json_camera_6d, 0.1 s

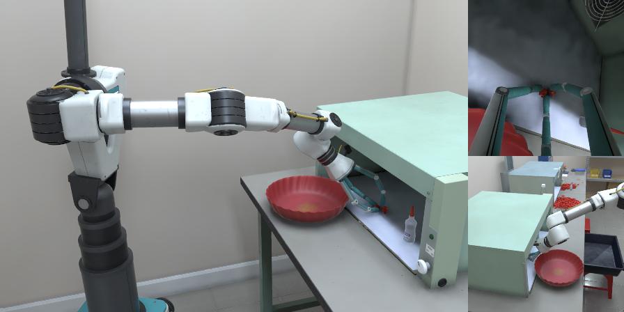R 429 147 1386, 72 68 15, 20 1 -98, 19, tips 0 -15 199, 14 8 199, -14 9 199. Camera 685, -4 -93 -37
{"arm": {"position": [0.429, 0.147, 1.386], "rotation": [0.666, -0.733, 0.135, 0.205, 0.005, -0.979], "gripper": 0.019, "thumb": [0.000, -0.015, 0.199], "index": [0.014, 0.008, 0.199], "middle": [-0.014, 0.009, 0.199]}}

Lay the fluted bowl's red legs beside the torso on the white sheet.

{"arm": {"position": [0.430, 0.149, 1.386], "rotation": [0.667, -0.732, 0.138, 0.205, 0.003, -0.979], "gripper": 0.012, "thumb": [0.000, -0.013, 0.198], "index": [0.010, 0.006, 0.197], "middle": [-0.010, 0.005, 0.197]}}
